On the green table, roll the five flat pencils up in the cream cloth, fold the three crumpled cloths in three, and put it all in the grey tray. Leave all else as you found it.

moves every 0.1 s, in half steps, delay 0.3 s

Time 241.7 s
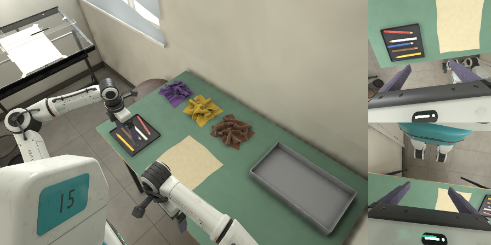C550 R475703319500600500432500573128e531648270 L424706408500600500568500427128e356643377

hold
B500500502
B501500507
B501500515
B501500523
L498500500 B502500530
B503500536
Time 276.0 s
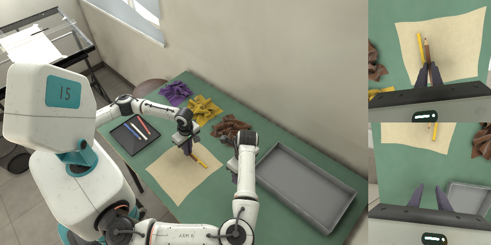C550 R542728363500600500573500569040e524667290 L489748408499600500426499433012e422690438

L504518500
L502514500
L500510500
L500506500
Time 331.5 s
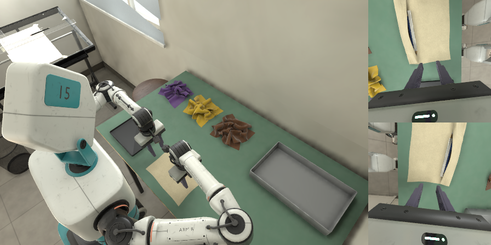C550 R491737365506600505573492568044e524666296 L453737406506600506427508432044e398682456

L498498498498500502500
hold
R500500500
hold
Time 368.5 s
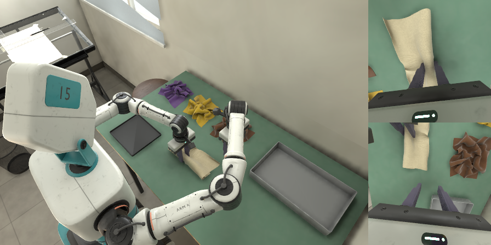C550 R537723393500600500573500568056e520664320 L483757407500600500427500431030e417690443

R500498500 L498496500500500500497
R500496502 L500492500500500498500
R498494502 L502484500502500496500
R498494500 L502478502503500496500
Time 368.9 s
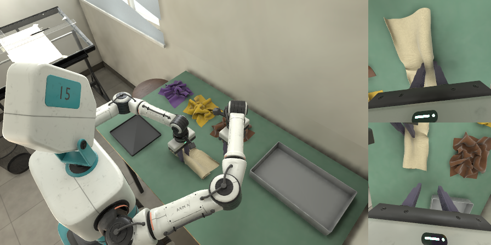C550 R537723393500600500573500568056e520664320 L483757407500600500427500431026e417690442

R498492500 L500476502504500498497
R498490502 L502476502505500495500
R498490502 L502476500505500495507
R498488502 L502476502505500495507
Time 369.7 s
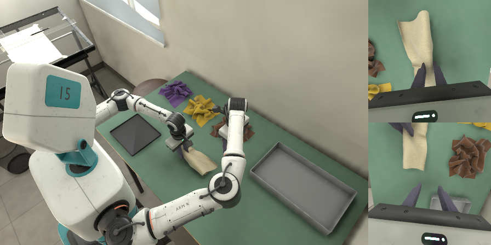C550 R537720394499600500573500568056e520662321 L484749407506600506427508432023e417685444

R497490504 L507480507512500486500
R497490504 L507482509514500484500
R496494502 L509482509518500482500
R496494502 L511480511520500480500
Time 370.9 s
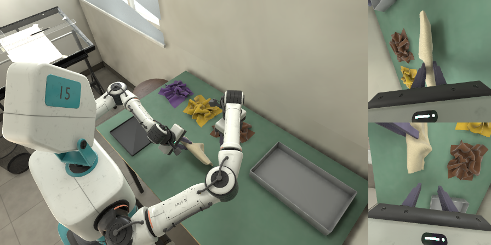C550 R533715397499600499573501568056e518660325 L490736413541582539440557443022e415677445

R482496514496500502500 L513494510516500484500
R480496515 L513494510516500484500
R479496513498500502503 L514494512518500482500
R480494515 L514494512518500480500
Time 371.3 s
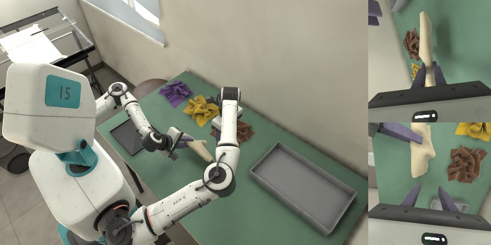C550 R530713399498600499573502568059e516659328 L492734415552571548449571451022e416677445

R482496514498500502500 L514494514518500480507
R481496512496500502500 L514496514518500482500e511500493
R481498512496500502503 L514496514518500482500
R481498512498500502500 L514496512516500482500
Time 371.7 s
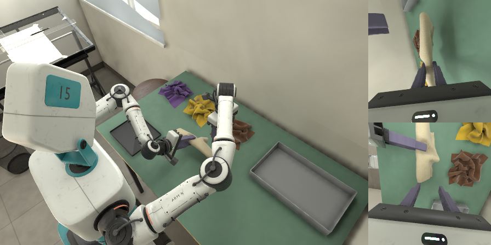C550 R526712402496600497573505568062e514659332 L495733418560556557459583462022e418679443

R483496512498500502500 L514496512514500484500
R485498510 L513496510514500486500
R487498510498500502500 L511498511514500486500
R489498507 L509498509511500489500
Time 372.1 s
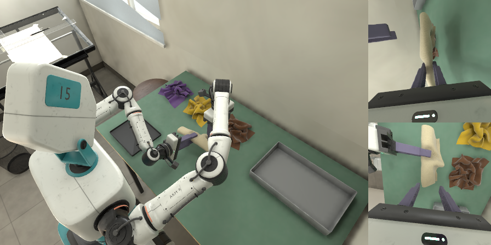C550 R521711405494600494573508568065e511658336 L499732422568536564474593475022e420680441

R491498507 L507498507509500491500
R493498505 L504498503505500493500
R496500502500500502500 L502500504503500496500
R498500502 L502500504
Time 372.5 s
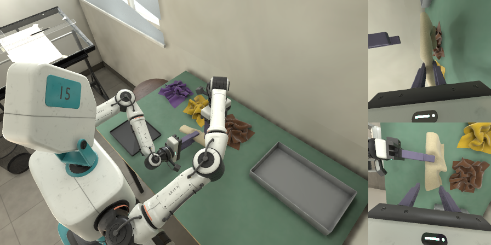C550 R518711407493599493573510568065e509658339 L501731424571523567484597485022e422682438

hold
hold
hold
hold
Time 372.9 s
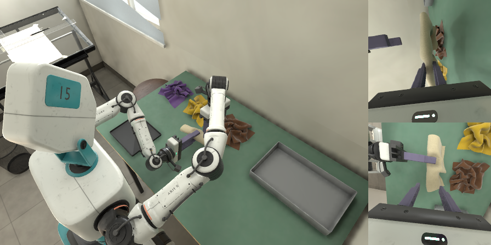C550 R517711408492599493573511568065e509658340 L502731425572518567487598488022e423683438

hold
hold
hold
hold
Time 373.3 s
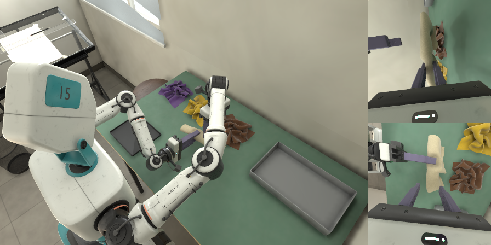C550 R517711408492599493573511568065e509658340 L502731425572518567487598488022e423683438

R496504502500500500503
R493508507500500500505
R489514511
R486518514498500500507
R484524514
R484526514498500502500
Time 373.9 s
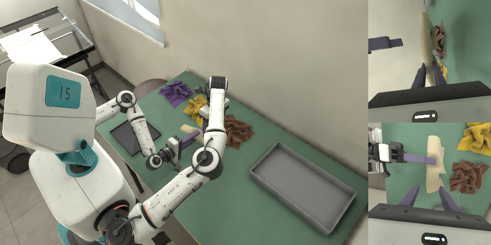C550 R516712409492599493573511568066e508659341 L502731425572518567487598488022e423683438

R487524512
R489524509
R493526507
R494526503
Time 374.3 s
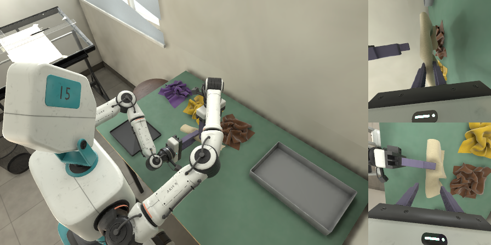C550 R513716412491599492572512568073e507661344 L502731425572518567487598488022e423683438

R496526500
R496528500
R496530500e504506498
R498530500
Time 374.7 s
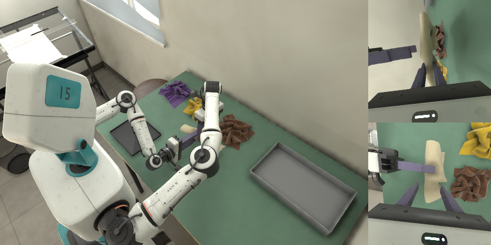C550 R511721413491599492572512568073e507664345 L502731425572518567487598488022e423683438

R498528500
R498528500
R498524500
R498520500
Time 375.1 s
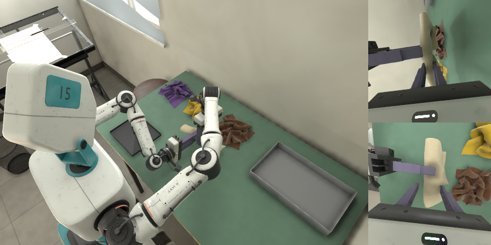C550 R510729413491599492572512568073e508666345 L502731425572518567487598488022e423683438

R498514500
R500508500
R500504500
hold
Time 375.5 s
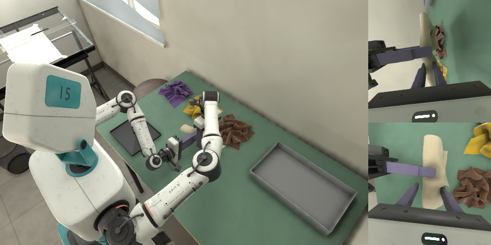C550 R510734413491599492572512568073e508669344 L502731425572518567487598488022e423683438

hold
hold
hold
hold
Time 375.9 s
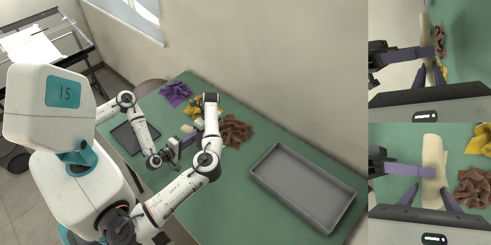C550 R510735414491599492572512568073e508669344 L502731425572518567487598488022e423683438

R500500500500500500497
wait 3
R500500500500500500497
hold
R500500500500500500497
hold
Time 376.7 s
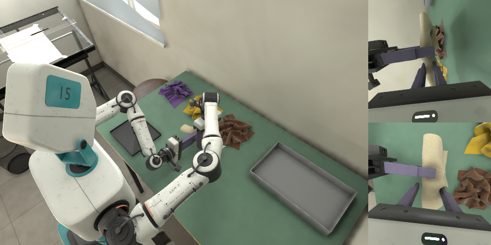C550 R510735414491599492572512568070e508669344 L502731425572518567487598488022e423683438

R500500500500500500497
hold
R500500500500500500497
hold
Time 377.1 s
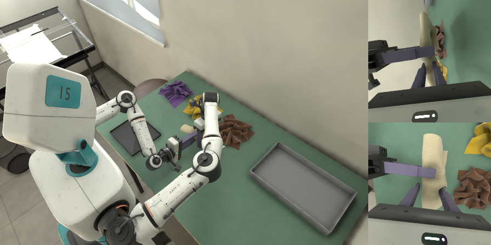C550 R510735414491599492572512568064e508669344 L502731425572518567487598488022e423683438

R500500500500500500497
hold
R500500500500500500497
hold
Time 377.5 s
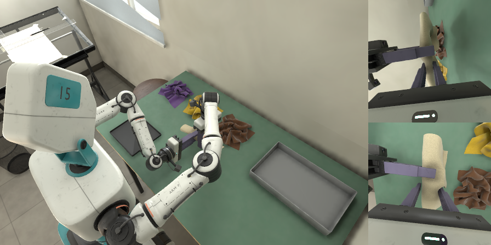C550 R510735414491599492572512568055e508669344 L502731425572518567487598488022e423683438

R500500500500500500497
hold
R500500500500500500497
hold
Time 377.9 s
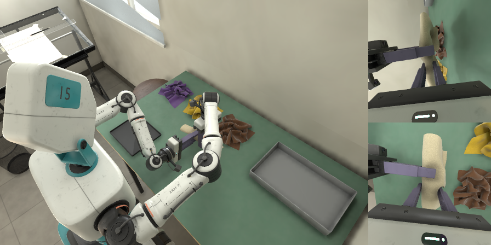C550 R510735414491599492572512568049e508669344 L502731425572518567487598488022e423683438

R500500500500500500497
hold
R500500500500500500497 L500500498500500500507
hold
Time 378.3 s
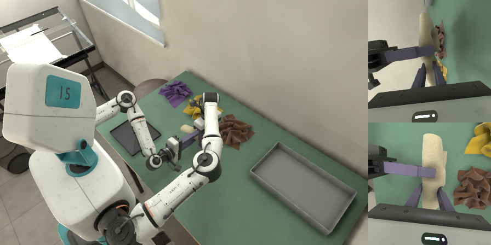C550 R510735414491599492572512568044e508669344 L502731425572518567487598488021e423683438

R500500500500500500497 L500500500502500498507
L500500500
R500500500500500500497 L500500500500500500500
L500500500498500500507
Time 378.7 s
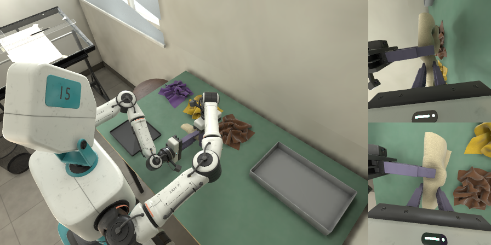C550 R510735414491599492572512568041e508669344 L502731425572518568487598488020e423683438

R498500500500500500497
hold
R500498500500500500497
hold
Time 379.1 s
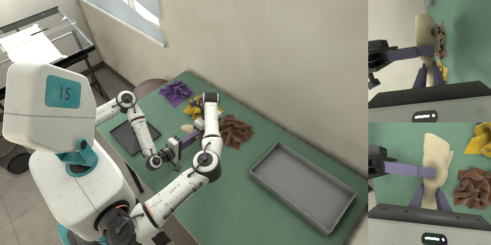C550 R510735413491599492572512568034e508669344 L502731425572517568488598488018e423684438

R500500500500500500497
hold
R498502500500500500497
hold
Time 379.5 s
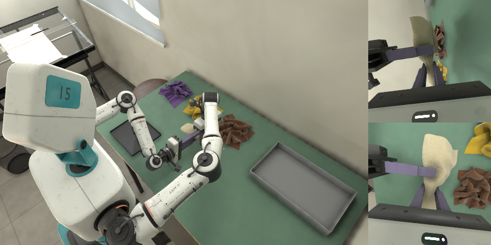C550 R510735413491599492573512568030e508669344 L502731425572518568488598488018e423684438

R498500500
hold
hold
hold
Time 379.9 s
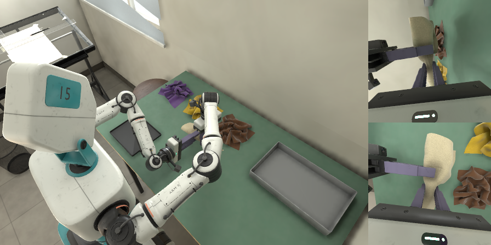C550 R510735413492599492573512568028e509669344 L502731425572518567487598488018e423684438

hold
hold
R498500500500498502497 L502498500502500500507
hold
L500500500
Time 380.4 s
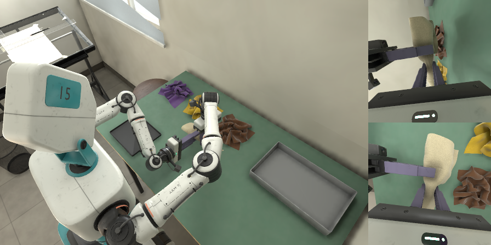C550 R510735413492599492573512568028e508669344 L502731425572518567487598488017e423684438

hold
R498500500500500500497
hold
hold
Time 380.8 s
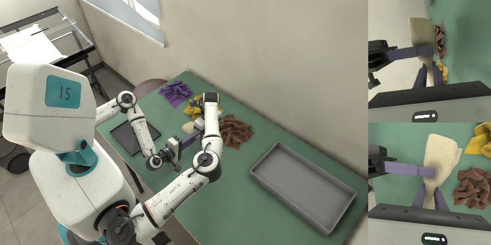C550 R510735413491599492572512568027e508669344 L502731425571517568487599488017e423684438

L502500500500502500507
L502498500498502500507
hold
R498500500500500500497 L502500500500500498500
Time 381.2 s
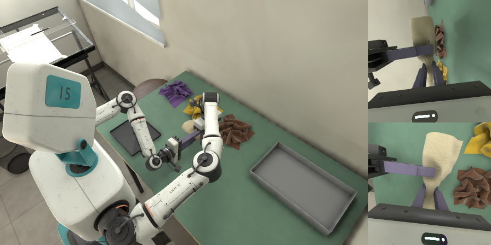C550 R510735414491599492573512568026e509669344 L502731425572517568487599489017e423684438

hold
hold
hold
hold
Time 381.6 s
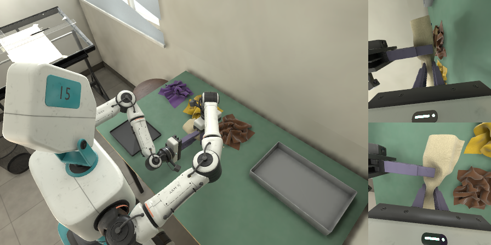C550 R510735414492599492573512568025e509669344 L502731425572518567487598488017e423683438

L502500502
hold
L502500502500500500507
hold
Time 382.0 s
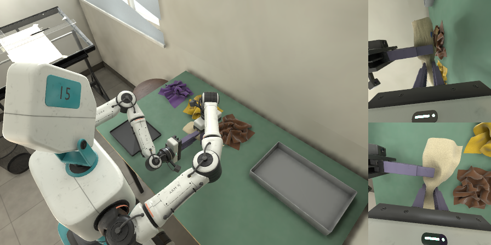C550 R510735414492599492573511567024e509669344 L502731425572518567487598488016e423684438

hold
hold
hold
hold
